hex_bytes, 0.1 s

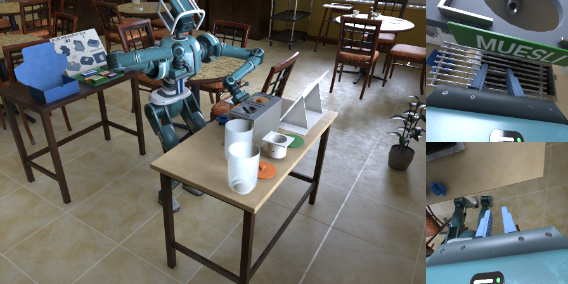R -163 701 1687, 0 100 0, -56 0 -83, 22. L 225 890 1848, 61 65 -44, -58 0 -81, 39. Base. Camera 1009, 0 51 86, 100 -1 0

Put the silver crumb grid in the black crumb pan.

800800800800800800CC27E59128A381280E7F4FFF800800800
